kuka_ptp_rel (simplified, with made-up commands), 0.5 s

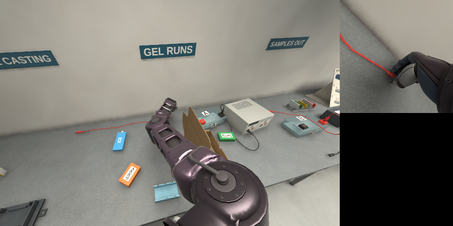R joints 65 16 91 46 -49 -44 -40, 539 -557 24, -5 -7 -100, 80 -60 0, 8, tips 13 26 104, 20 47 106, 5 47 105, -8 35 48, -18 35 43. Torso joints 731. Base. Head -50 40. Camera 106 -69 612, 49 -58 -65, -77 -64 0

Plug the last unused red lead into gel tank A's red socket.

PTP_REL {A1 9.80, A2 -4.71, A3 -5.30, A4 13.51, A5 -4.49, A6 -11.94, A7 -2.68}
GRIP(0.0)
